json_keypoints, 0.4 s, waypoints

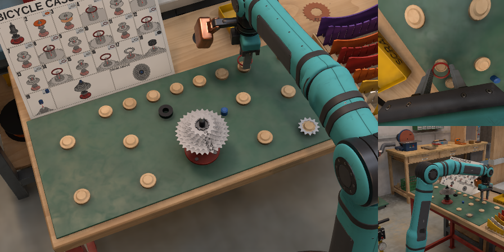R 719 58 44, 0 0 -100, -99 12 0, 41. Camera -157 408 1143, 53 -11 -84, -24 -97 -2
{"arm": {"points": [718.9, 57.9, 163.8, 749.3, 54.1, 43.9, 689.1, 61.6, 43.7]}}

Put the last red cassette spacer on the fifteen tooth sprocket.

{"arm": {"points": [690.9, 81.6, 273.9, 701.6, 80.2, 153.9, 680.7, 82.8, 153.9]}}
